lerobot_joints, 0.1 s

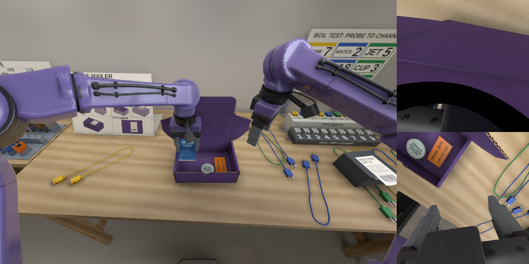R joints 117 48 91 101 -17 -135 59, 462 -192 212, 0 0 -100, 74 -67 0, 80. L joints 138 12 49 91 -15 -84 77, 485 40 121, -1 1 -100, 0 -100 -1, 57. Torso joints 652. Base. Head 0 43. Camera 133 -1 524, 73 0 -68, 0 -100 0
{"right_j1.pos": 116.7, "right_j2.pos": 47.7, "right_j3.pos": 90.8, "right_j4.pos": 100.9, "right_j5.pos": -17.5, "right_j6.pos": -135.2, "right_j7.pos": 58.9, "right_grip.pos": 85, "left_j1.pos": 138.4, "left_j2.pos": 11.8, "left_j3.pos": 49.3, "left_j4.pos": 91.5, "left_j5.pos": -15.3, "left_j6.pos": -84.3, "left_j7.pos": 76.5, "left_grip.pos": 61, "t1.pos": 652.2, "forward.pos": 0.0, "left.pos": 0.0, "turn_left.pos": 0.0, "pan.pos": 0.0, "tilt.pos": 42.9}

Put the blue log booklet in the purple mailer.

{"right_j1.pos": 116.8, "right_j2.pos": 47.6, "right_j3.pos": 90.8, "right_j4.pos": 100.8, "right_j5.pos": -17.4, "right_j6.pos": -135.2, "right_j7.pos": 59.0, "right_grip.pos": 85, "left_j1.pos": 132.5, "left_j2.pos": 8.7, "left_j3.pos": 47.3, "left_j4.pos": 92.9, "left_j5.pos": -22.8, "left_j6.pos": -73.8, "left_j7.pos": 76.3, "left_grip.pos": 50, "t1.pos": 651.8, "forward.pos": 0.0, "left.pos": 0.0, "turn_left.pos": 0.0, "pan.pos": 0.0, "tilt.pos": 42.9}
